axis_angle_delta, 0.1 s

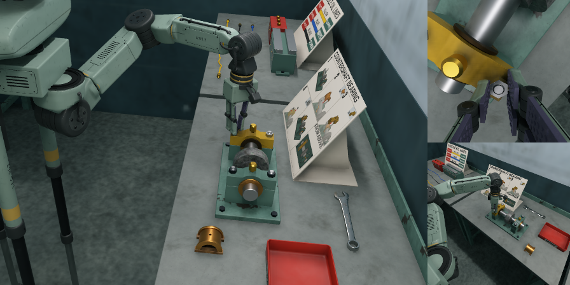R 699 106 989, 0 0 -100, -82 -57 0, 19. Base. Camera 683 -1016 1651, -3 84 -55, 99 8 6

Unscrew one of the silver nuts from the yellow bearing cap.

position: 0.0 -0.1 0.0; rotation: 0.00 0.00 -1.00 9.9; gripper: 3.4
base: 0.0 0.0 0.0
